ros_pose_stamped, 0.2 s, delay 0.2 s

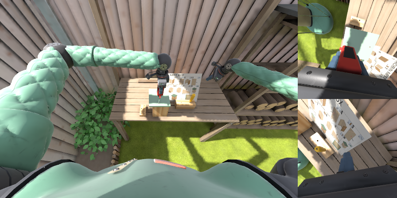R 802 -517 1064, 36 24 -90, 86 -45 23, 0. L 607 -84 1141, 0 -3 -100, 100 0 0, 42. Base. Head 0 52. Camera 136 -6 1643, 61 0 -79, 0 -100 0
right_pose: {position: {x: 0.8022, y: -0.5170, z: 1.0643}, orientation: {x: -0.822, y: -0.523, z: -0.225, w: 0.006}}
right_gripper: {position: 0.0000}
left_pose: {position: {x: 0.6068, y: -0.0845, z: 1.1415}, orientation: {x: 0.708, y: 0.706, z: -0.008, w: 0.011}}
left_gripper: {position: 0.0420}
base: {forward: 0.0000, left: 0.0000, turn_left: 0.000}
head: {pan: 0.000, tilt: 0.906}

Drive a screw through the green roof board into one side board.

right_pose: {position: {x: 0.8032, y: -0.5170, z: 1.0638}, orientation: {x: -0.822, y: -0.523, z: -0.224, w: 0.006}}
left_pose: {position: {x: 0.6073, y: -0.0837, z: 1.1276}, orientation: {x: 0.710, y: 0.704, z: -0.007, w: 0.010}}
left_gripper: {position: 0.0327}
base: {forward: 0.0001, left: -0.0002, turn_left: 0.000}
